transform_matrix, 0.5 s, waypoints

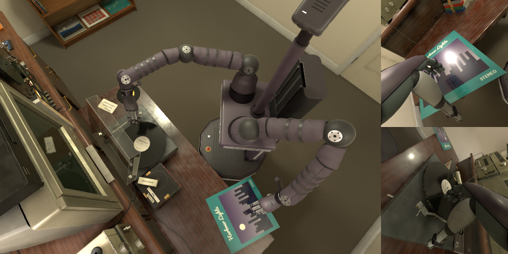R 734 62 157, 30 23 -93, -60 80 0, 114, tips 15 -24 137, 20 109 140, 4 108 140, -13 109 136, -28 108 120. L -80 493 62, -7 -4 -100, -86 -50 8, 114, tips 15 25 137, 21 -109 141, 4 -110 141, -13 -110 136, -28 -112 118. Camera 303 590 1297, 5 -38 -92, -100 -9 -1
right matrix: -0.741 -0.603 0.296 0.734 -0.559 0.798 0.227 0.062 -0.373 0.002 -0.928 0.157; gripper: 0.114; thumb: 0.015 -0.024 0.137; index: 0.020 0.109 0.140; middle: 0.004 0.108 0.140; ring: -0.013 0.109 0.136; little: -0.028 0.108 0.120
left matrix: 0.505 -0.860 -0.071 -0.080 -0.863 -0.503 -0.044 0.493 0.002 0.084 -0.996 0.062; gripper: 0.114; thumb: 0.015 0.025 0.137; index: 0.021 -0.109 0.141; middle: 0.004 -0.110 0.141; ring: -0.013 -0.110 0.136; little: -0.028 -0.112 0.118

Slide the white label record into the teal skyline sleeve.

right matrix: -0.753 -0.575 0.321 0.736 -0.532 0.818 0.217 0.068 -0.388 -0.008 -0.922 0.161; gripper: 0.088; thumb: 0.015 -0.005 0.139; index: 0.022 0.095 0.140; middle: 0.004 0.094 0.140; ring: -0.013 0.096 0.135; little: -0.028 0.095 0.121
left matrix: 0.573 -0.815 -0.086 -0.095 -0.819 -0.567 -0.082 0.492 0.018 0.118 -0.993 0.082; gripper: 0.087; thumb: 0.015 0.005 0.139; index: 0.021 -0.096 0.141; middle: 0.004 -0.095 0.141; ring: -0.013 -0.096 0.136; little: -0.028 -0.093 0.120
